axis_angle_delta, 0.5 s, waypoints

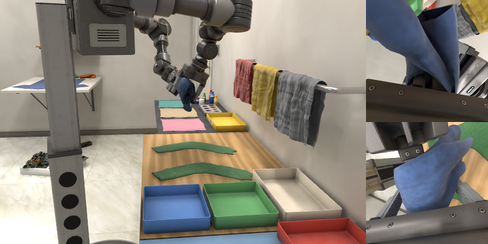R 381 -23 288, -41 17 -90, 91 3 -41, 98. L 387 -23 306, -4 -98 -18, 59 -17 79, 8. Base. Camera -136 -1211 537, 38 88 -28, 92 -39 1

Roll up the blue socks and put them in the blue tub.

right position: -0.1 -0.1 -0.1; gripper: 8.9
left position: 0.0 0.0 0.0; rotation: 0.33 -0.94 0.10 0.1; gripper: 0.9
base: 0.0 0.0 0.0
